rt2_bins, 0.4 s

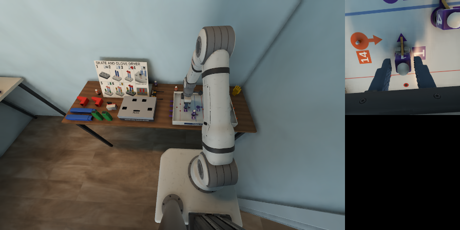R 555 72 857, 0 0 -100, -100 0 0, 36. Base. Head 3 58. Camera -7 153 1584, 53 2 -85, 5 -100 0

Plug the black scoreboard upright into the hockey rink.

0 138 151 137 128 128 128 172 128 128 128 128 128
